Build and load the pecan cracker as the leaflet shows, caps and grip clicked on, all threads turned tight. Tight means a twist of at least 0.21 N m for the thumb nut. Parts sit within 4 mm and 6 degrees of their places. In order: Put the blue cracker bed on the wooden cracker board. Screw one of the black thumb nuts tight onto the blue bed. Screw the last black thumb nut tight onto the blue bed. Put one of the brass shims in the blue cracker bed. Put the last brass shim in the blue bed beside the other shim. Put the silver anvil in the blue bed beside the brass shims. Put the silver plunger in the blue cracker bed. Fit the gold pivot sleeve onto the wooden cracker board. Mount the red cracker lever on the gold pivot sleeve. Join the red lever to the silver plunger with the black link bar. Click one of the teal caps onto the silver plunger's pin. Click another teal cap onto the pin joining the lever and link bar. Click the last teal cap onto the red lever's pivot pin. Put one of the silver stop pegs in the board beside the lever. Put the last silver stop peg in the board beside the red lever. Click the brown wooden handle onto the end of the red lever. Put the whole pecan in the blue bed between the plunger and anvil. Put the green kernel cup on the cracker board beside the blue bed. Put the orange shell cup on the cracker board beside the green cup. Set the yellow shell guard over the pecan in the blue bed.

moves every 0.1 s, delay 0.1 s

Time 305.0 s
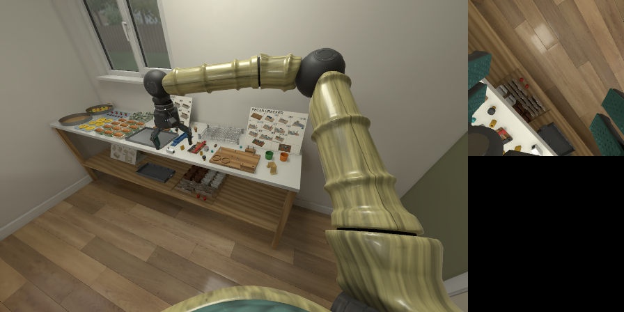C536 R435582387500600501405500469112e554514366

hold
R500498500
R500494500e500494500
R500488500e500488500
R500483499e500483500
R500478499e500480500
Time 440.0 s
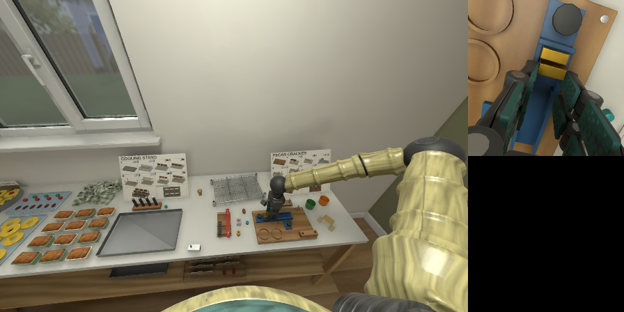C536 R550692381500600501490499599028e641563342

R497505499
hold
R498501500
hold
hold
R498501499500500500510
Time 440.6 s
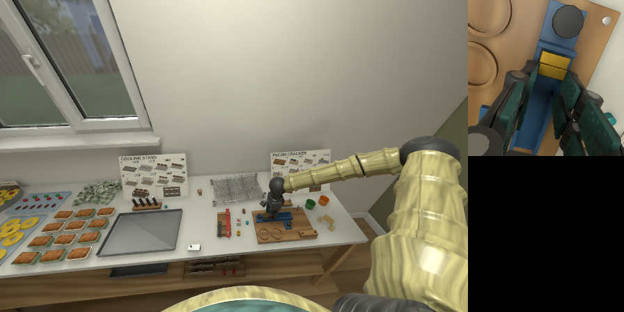C536 R550693381500600501490499599028e640564344

R498501500500500500507
hold
hold
R500499499
hold
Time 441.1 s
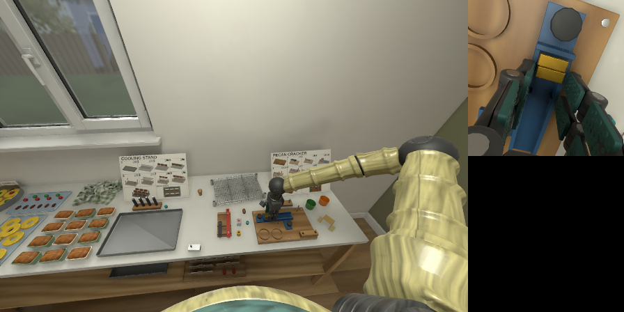C536 R550694381500600501490499599035e639564344

hold
hold
R499489500500500500517
R497478499
R485473497500501500500
R471474496500502500500
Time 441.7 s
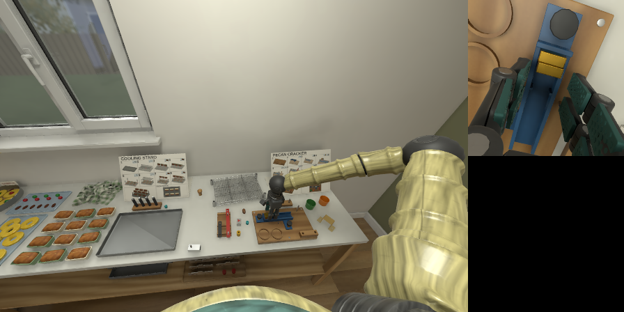C536 R548688380500600501490499600052e640561343

R457482495500502500500e475490522
R449492493499503500500e463494531
R446500492499503499500e454497536
R447505492500503500500e452500534
R450512493e453504531
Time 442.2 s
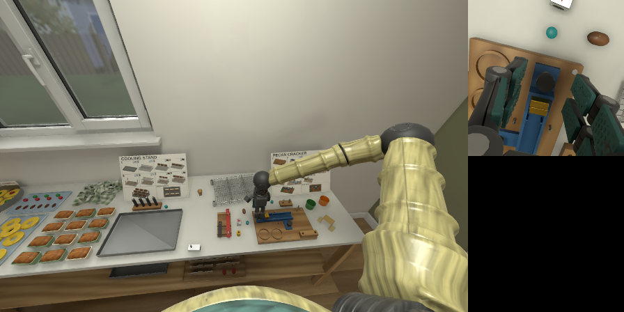C536 R524682377501600500495500600052e620558359

R456517494500502500500e457510527
R471519496500502500500
R487518498500502501500
R497510499
R500503499
